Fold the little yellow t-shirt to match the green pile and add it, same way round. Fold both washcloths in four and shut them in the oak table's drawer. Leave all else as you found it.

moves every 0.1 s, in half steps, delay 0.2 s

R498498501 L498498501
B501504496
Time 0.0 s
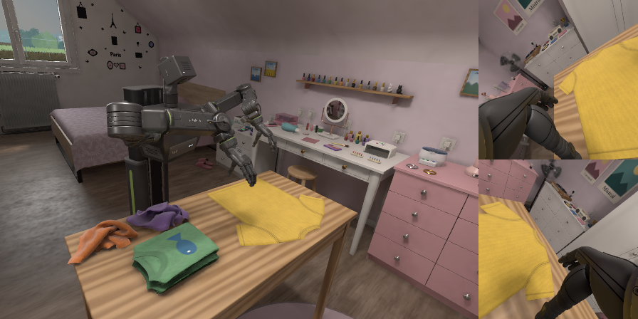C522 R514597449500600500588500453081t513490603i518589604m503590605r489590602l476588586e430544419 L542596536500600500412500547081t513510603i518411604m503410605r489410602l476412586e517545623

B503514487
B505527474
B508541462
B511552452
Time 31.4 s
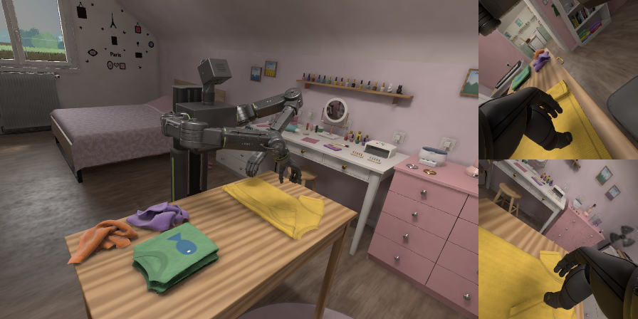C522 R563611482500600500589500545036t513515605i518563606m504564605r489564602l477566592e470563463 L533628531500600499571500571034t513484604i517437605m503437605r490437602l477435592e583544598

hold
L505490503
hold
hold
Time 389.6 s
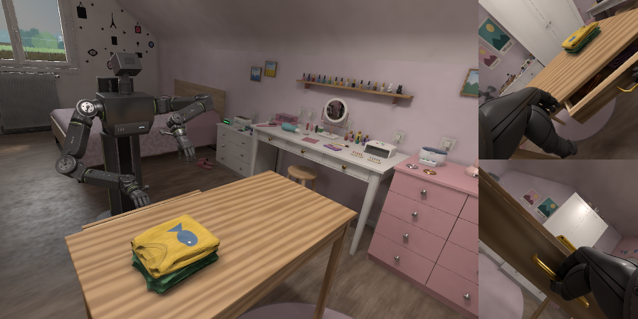C522 R419662483547571447547430447000t512533603i517541602m504543602r490547601l477545591e313636528 L448619533506600493434509575062t512498605i518423605m503423606r489423602l478425592e461562622

R534488464i500497498
R532486466
R529488469
R525486470
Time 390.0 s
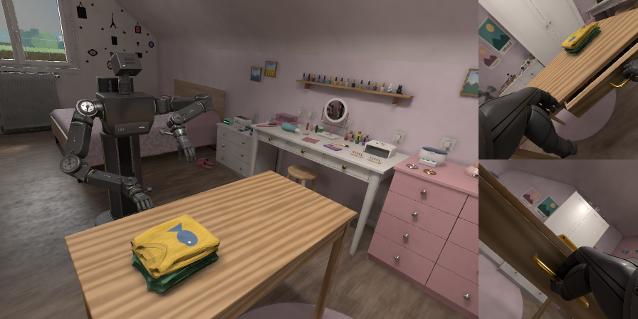C522 R424662478547571447547430447000t512533603i517541602m504543602r490547601l477545591e319634527 L448619533506600493434509575062t512498605i518423605m503423606r489423602l478425592e461562622

R524486475
R521486478
R516486483
hold
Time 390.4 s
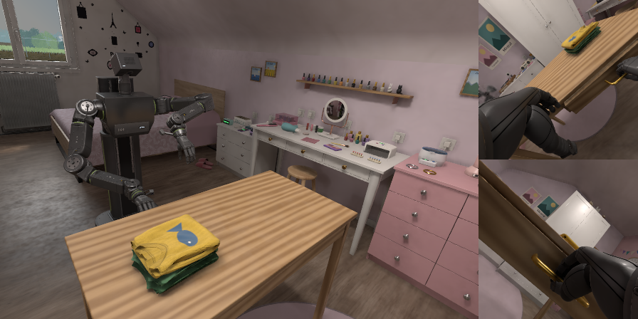C522 R427662474547571447547430447000t512534603i518541602m504543602r490547601l477545591e323633527 L448619533506600493434509575062t512498605i518423605m503423606r489423602l478425592e461562622

hold
hold
hold
hold
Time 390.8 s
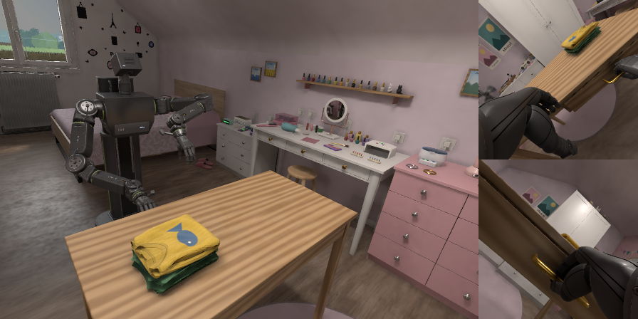C522 R429662472547571447547429447000t512534603i518541602m504543602r490547601l477545591e325633527 L448619533506600493434509575062t512498605i518423605m503423606r489423602l478425592e461562622

hold
hold
hold
hold
Ri500497499
hold
Rt503521490
Rt503521489
hold
hold
Rt504521490
R503486497
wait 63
Ri499497498
hold
hold
hold
hold
hold
Ri500498499
R503488497
R505488495
R507490494
R508492492
R510494489
R510494489
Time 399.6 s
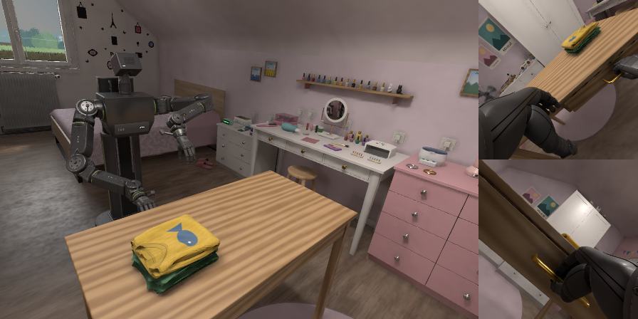C522 R429662472547571447547429447000t511534602i518541602m504543602r490547601l477545591e326633527 L448619533506600493434509575062t512498605i518423605m503423606r489423602l478425592e461562622

R508494492
R507494494
hold
Rt503513494i500501500m500502500l500501501
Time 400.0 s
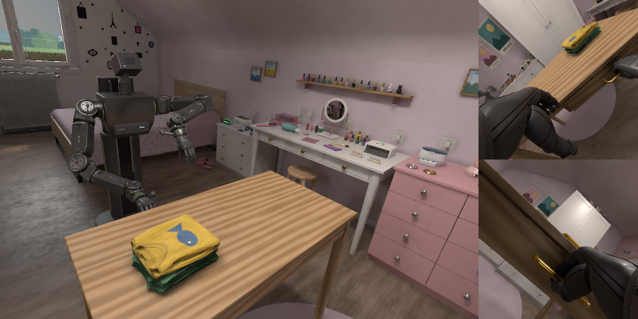C522 R430663471547571447547429447000t511535602i518541602m504543603r490547601l477545591e327632527 L448619533506600493434509575062t512498605i518423605m503423606r489423602l478425592e461562622

Rt501504499i501505502m500504502r500501501
Rt501498501i501508503m499505502r500502501
Ri500506502
Rt502510497i500498500m500499500r500499500l500499500
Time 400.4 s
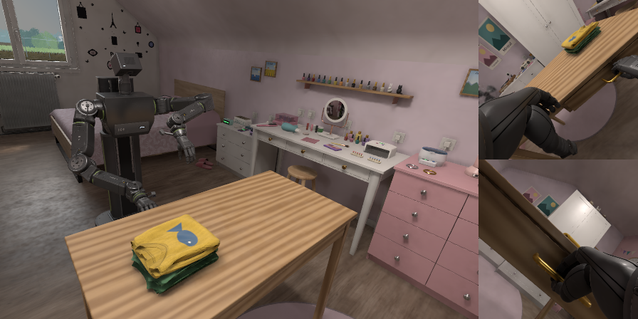C522 R430663470547571447547429447000t511535602i518544603m504545603r489547601l477546592e328632527 L448619533506600493434509575062t512498605i518423605m503423606r489423602l478425592e461562622

Rt503521492i499491497m500497499
R501496498t504525489i499488495m500497498r500498499
R505494495i499492496r500498499
R508490492
